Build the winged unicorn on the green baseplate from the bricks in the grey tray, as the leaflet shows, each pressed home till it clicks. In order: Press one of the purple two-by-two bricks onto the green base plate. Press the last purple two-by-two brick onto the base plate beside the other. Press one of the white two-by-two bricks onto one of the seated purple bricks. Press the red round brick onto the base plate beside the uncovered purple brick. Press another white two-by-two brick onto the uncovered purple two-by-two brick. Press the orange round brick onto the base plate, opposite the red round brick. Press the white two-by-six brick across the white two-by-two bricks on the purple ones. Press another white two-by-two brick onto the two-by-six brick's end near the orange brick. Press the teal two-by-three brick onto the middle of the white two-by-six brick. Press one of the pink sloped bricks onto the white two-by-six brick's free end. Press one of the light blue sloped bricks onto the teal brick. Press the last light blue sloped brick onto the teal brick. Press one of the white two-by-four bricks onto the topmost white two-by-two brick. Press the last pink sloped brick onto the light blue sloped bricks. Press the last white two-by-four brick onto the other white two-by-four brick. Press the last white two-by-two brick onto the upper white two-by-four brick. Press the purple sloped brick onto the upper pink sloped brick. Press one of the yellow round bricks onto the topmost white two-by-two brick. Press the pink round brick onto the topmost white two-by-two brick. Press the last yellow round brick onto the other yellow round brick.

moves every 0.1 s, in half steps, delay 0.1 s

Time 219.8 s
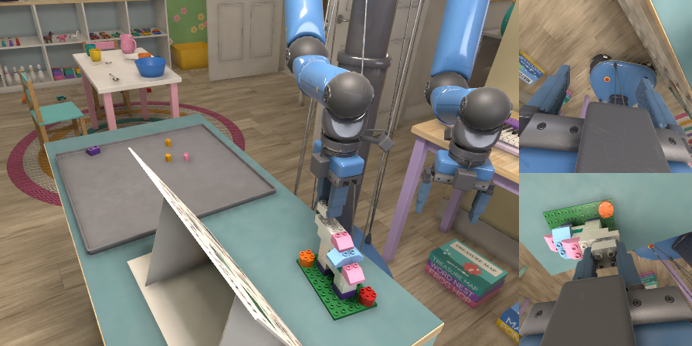C532 R538611396500600500463500593030e530559476 L600617403500600500404500529094e620577478

R503502497
hold
hold
hold
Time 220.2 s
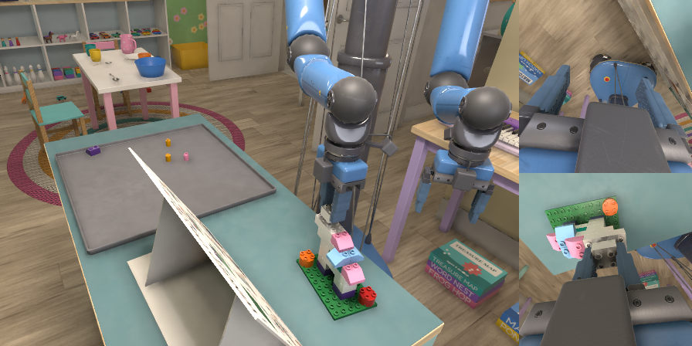C532 R539612395500600500464500593030e530557474 L600617404500600500404500529094e620577478

hold
hold
R500506500
R500512500
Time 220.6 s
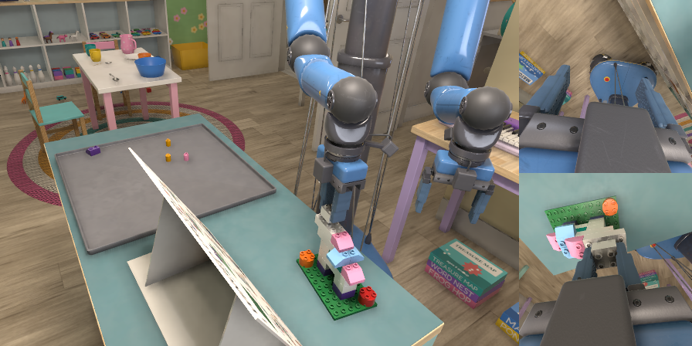C532 R539613395500600500463500593030e530557474 L600617404500600500404500529094e620577478

R500512500
R501510502
R501510502
R500510500
